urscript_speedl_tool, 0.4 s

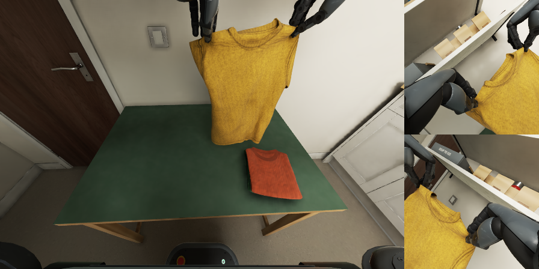R 229 54 424, -30 85 44, -48 -53 69, 0, tips 15 37 124, 24 47 124, 6 49 125, -13 47 121. L 14 56 376, 8 85 53, -14 53 -83, 0, tips 17 -38 124, 24 -52 125, 6 -50 126, -13 -47 121. Base. Head 0 46. Camera 524, 0 72 70, 100 0 0

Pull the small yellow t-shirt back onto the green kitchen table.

speedl(in_tool([0.000, 0.000, 0.000, 0.00, 0.00, 0.00]), a=5) # right
rq_move(255) # right
set_thumb([0.000, 0.000, 0.000]) # right
set_index([0.000, 0.000, 0.000]) # right
set_middle([0.000, 0.000, 0.000]) # right
set_ring([0.000, 0.000, 0.000]) # right
speedl(in_tool([-0.001, 0.001, 0.000, 0.00, 0.00, 0.00]), a=5) # left
rq_move(255) # left
set_thumb([0.000, 0.000, 0.000]) # left
set_index([0.000, 0.000, 0.000]) # left
set_middle([0.000, 0.000, 0.000]) # left
set_ring([0.000, 0.000, 0.000]) # left
set_base([0.000, 0.000, 0.567])
set_head([0.00, 0.00])
